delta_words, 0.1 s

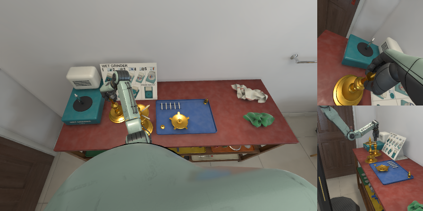R -311 735 530, 0 100 -1, -93 1 38, 16, tips 20 38 148, 31 73 150, 8 74 150, -13 50 69. Base. Head -23 57. Camera 939, 0 84 55, 100 0 0

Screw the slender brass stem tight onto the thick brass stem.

R left 1 cw 18 close 15t501513496i498492497m500494498r500501499 B500500500
